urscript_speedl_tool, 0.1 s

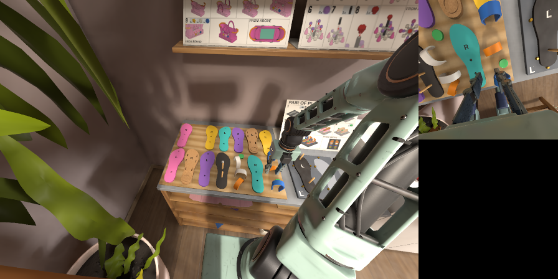R 309 602 378, 1 100 1, 99 -1 -12, 36. Base. Camera 715, 0 72 70, 100 0 0

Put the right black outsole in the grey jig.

speedl(in_tool([-0.002, -0.241, 0.003, 0.00, 0.00, 0.00]), a=5)
rq_move(188)
set_base([0.000, 0.000, 0.00])
